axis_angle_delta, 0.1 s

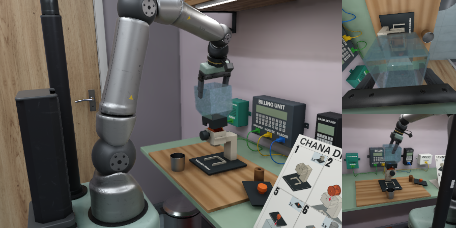R 482 218 319, 8 35 -93, -100 0 -9, 96. Camera -105 -712 505, 39 89 -24, 91 -41 -3

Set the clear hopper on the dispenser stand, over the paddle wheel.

position: 0.0 0.0 -1.2; gripper: 9.2
